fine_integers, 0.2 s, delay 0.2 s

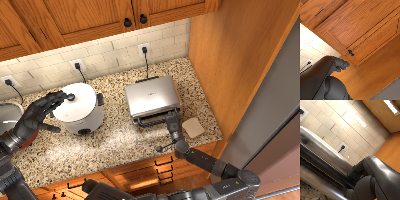R 474 -301 98, 70 -5 -72, 72 1 70, 6, tips 15 30 124, 21 52 125, 4 51 125, -12 54 122, -27 61 109. L 321 73 641, -18 -98 8, -98 17 -11, 96, tips 15 12 123, 21 -106 124, 4 -106 125, -13 -107 122, -28 -104 102. Camera -79 -167 1232, 52 -5 -85, -23 -97 -9
47443,-30120,9814,17587,17466,6611,603,1510,3042,12379,2113,5178,12455,422,5114,12462,-1225,5371,12210,-2699,6074,10932,32144,7252,64150,9617,-12992,11880,9600,1503,1195,12310,2111,-10563,12425,397,-10616,12531,-1256,-10691,12154,-2815,-10435,10223

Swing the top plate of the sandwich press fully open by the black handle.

49770,-30134,18881,17470,17233,6804,0,1583,4039,12120,2084,4932,12355,430,4871,12370,-1210,5060,12068,-2777,5811,10894,32046,7312,64168,9601,-12997,11894,9600,1501,1195,12310,2112,-10562,12425,397,-10616,12531,-1257,-10691,12154,-2815,-10435,10223
